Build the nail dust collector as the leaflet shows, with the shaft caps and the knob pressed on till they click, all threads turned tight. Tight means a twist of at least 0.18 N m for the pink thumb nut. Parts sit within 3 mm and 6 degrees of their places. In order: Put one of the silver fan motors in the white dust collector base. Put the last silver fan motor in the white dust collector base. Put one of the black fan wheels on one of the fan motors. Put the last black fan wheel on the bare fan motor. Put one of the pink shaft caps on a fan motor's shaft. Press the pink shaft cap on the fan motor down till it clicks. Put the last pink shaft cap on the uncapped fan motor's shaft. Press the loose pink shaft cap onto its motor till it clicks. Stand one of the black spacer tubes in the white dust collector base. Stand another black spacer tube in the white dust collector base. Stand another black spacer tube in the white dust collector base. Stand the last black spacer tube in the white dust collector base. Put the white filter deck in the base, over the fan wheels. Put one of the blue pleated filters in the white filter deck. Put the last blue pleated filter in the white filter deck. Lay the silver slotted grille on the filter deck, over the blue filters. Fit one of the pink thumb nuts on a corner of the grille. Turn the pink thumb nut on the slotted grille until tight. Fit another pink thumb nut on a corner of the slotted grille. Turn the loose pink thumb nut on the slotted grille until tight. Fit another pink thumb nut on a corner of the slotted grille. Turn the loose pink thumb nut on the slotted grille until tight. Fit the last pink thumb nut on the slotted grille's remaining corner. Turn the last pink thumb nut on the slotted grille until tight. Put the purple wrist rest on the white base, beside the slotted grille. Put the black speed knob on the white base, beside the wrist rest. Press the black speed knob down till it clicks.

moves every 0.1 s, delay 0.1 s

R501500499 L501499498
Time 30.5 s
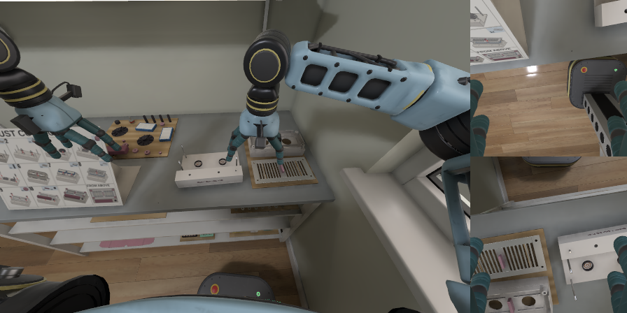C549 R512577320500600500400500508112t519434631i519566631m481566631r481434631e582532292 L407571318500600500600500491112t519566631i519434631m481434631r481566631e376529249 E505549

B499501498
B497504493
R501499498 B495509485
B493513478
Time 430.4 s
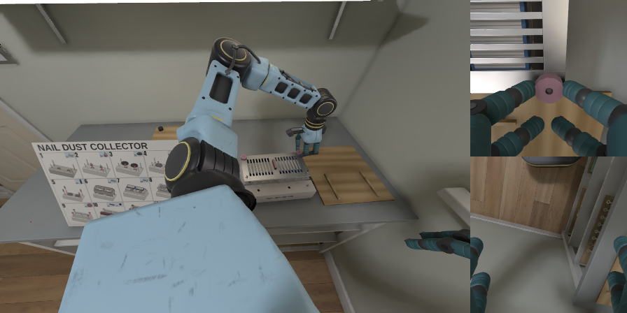C549 R586576252500600500470500595112t519434631i519566631m481566631r481434631e586532176 L570619361509600499504500600020t519519631i519482631m481488629r481511629e494536355 E572549

L494499489500576500500t500493498i500509497m500504499r500496499
L492499490500576500500i500510497m500504498
L491499491500572499500t500494498i500508498
L492499494500552499500t500498499i500503499m500499500r500501500
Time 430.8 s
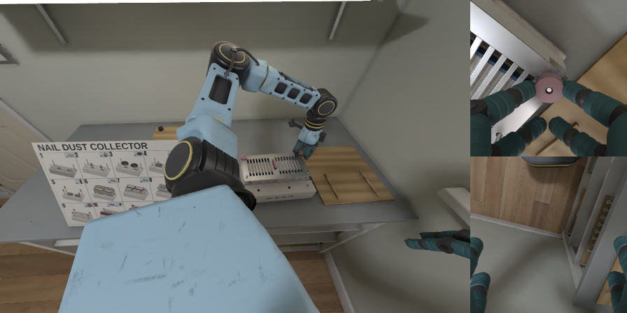C549 R586576252500600500470500595112t519434631i519566631m481566631r481434631e586532176 L568619357505600493579500562019t519518631i519482631m481491628r481508628e493538355 E572549

Lt500501500i500499500m500496501r500504501
L498499498500511500500t500503500i500496500m500494501r500506501
L499499498t500505500i500494500m500492501r500508501
Lt500506500i500494500m500490502r500511502
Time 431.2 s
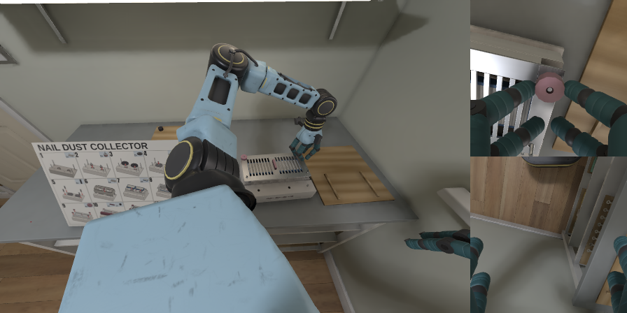C549 R586576252500600500470500595112t519434631i519566631m481566631r481434631e586532177 L567619356503600491595500531025t519521631i519480631m481487629r481512629e493539355 E572549

Lt500503500i500497500m500491502r500510502
Lm500493502r500508502
Lm500495501r500505501
hold
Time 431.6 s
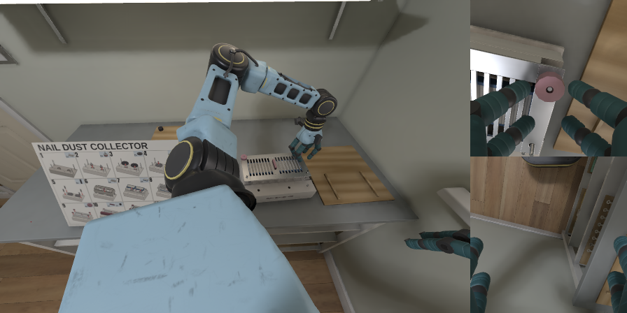C549 R586576253500600500470500595112t519434631i519566631m481566631r481434631e586532177 L567619356503600491595500531032t519525631i519476631m481478631r481521631e493539355 E572549

Lr500502500
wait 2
L503499501500476500500
L505499503500452500500
L507499505500433500500
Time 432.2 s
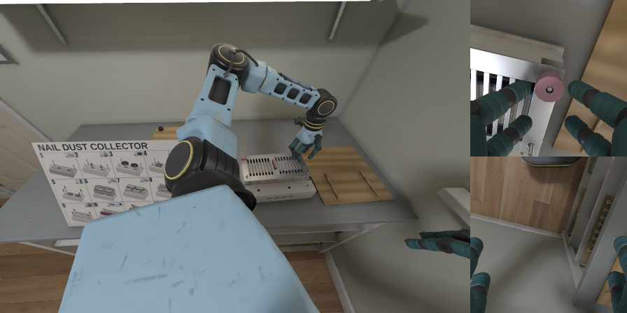C549 R586576253500600500470500595112t519434631i519566631m481566631r481434631e586532177 L567619356503600492593500536032t519525631i519476631m481476631r481524631e493539355 E572549

L507499507500427500500
L505499508500425500500
L503499510500424500500
L500499510500424500500
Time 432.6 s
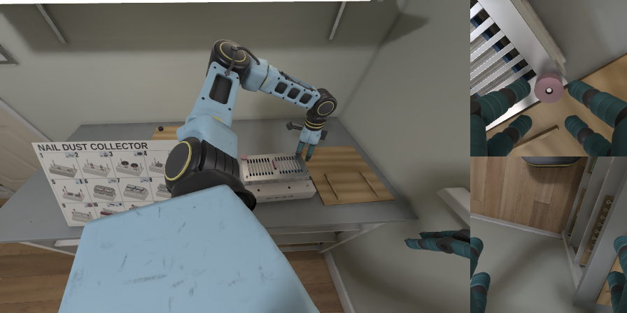C549 R586576253500600500470500595112t519434631i519566631m481566631r481434631e586532177 L570619359508600496540500592032t519525631i519476631m481476631r481524631e494537355 E572549

L497499510500424500500
L495499509501424500500
L494498508501424500500
L492498507500424500500
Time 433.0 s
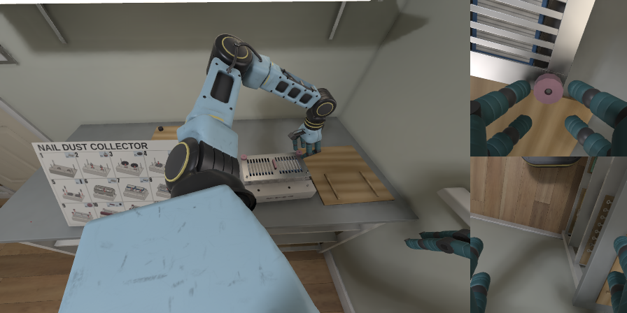C549 R586576253500600500470500595112t519434631i519566631m481566631r481434631e586532177 L569619363508600504456500590032t519525631i519476631m481476631r481524631e495534354 E572549

L490499505500424500500
L489499503500424500500
L488499501500424500500
L487499498500424500500
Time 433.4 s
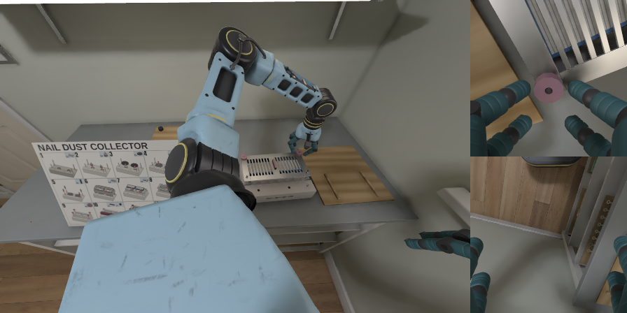C549 R586576253500600500470500595112t519434631i519566631m481566631r481434631e586532177 L566619365501600508401500514032t519525631i519476631m481476631r481524631e497530352 E572549

L488499496500424500500
L489499493501424500500
L491499491501424500500
L493499489500424500500
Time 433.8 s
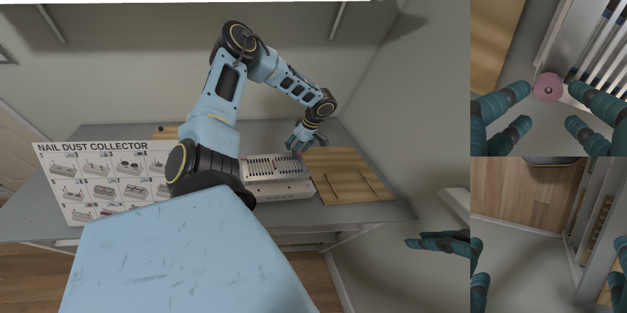C549 R586576253500600500470500595112t519434631i519566631m481566631r481434631e586532177 L563619365495600507419500441032t519525631i519476631m481476631r481524631e498528352 E572549

L495499489500428500500t500495500i500505500m500504500r500495500
L497498492500448500500
L498499495500471500500m500504500
Lt500496500i500504500m500504500r500496500
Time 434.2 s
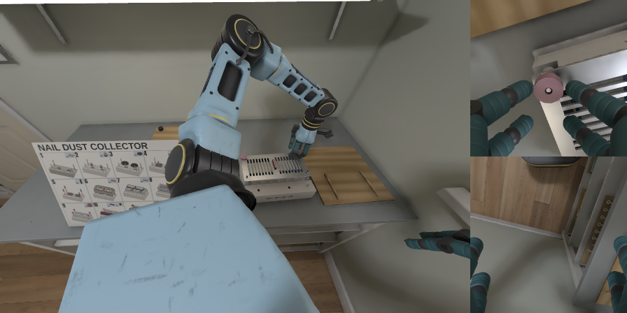C549 R586576253500600500470500595112t519434631i519566631m481566631r481434631e586532177 L561619362492600501486500401026t519521631i519479631m481478631r481521631e499526350 E572549

Lt500498499i500503499m500503499r500497499
L499499499t500494498i500509497m500508497r500491497
Lt500491496i500515494m500513495r500486495
Lt500490497i500516494m500513495r500487495
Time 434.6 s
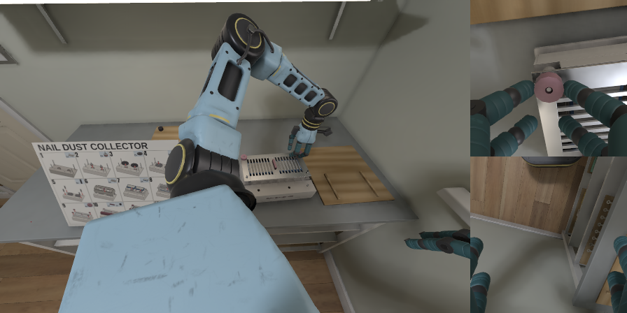C549 R586576253500600500470500595112t519434631i519566631m481566631r481434631e586532177 L561619361492600500495500400022t519519631i519481631m481484629r481515630e500526350 E572549

Lt500489496i500516494m500510496r500490496
Lt500489497m500505498r500495498
Lm500503499r500497499
hold
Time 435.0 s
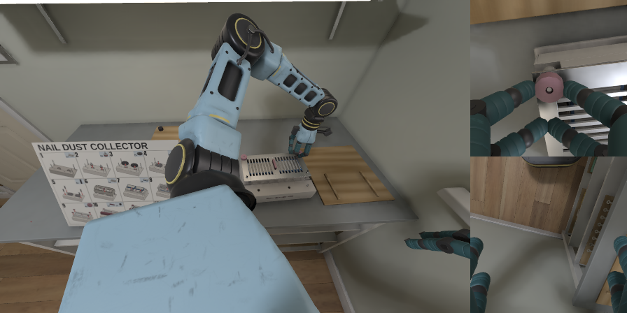C549 R586576253500600500470500595112t519434631i519566631m481566631r481434631e586532177 L561619361491600500495500400020t519519630i519482630m481493626r481506626e500526350 E572549

hold
L500499502500524500500
L501499506500548500500
L503499508501567500500
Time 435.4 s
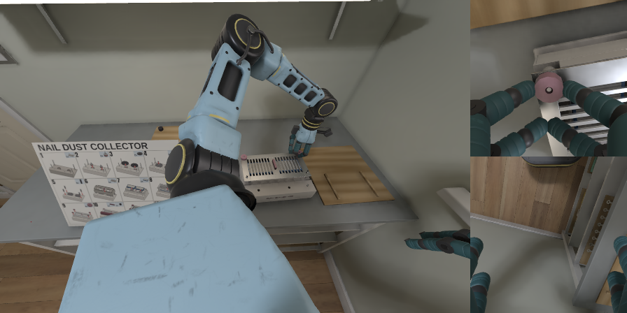C549 R586576253500600500470500595112t519434631i519566631m481566631r481434631e586532177 L561619362492600502474500403020t519518630i519482630m481493627r481506627e499527351 E572549

L505498508501573500500
L507499507501575500500
L509499505500576500500
L510499503500576500500
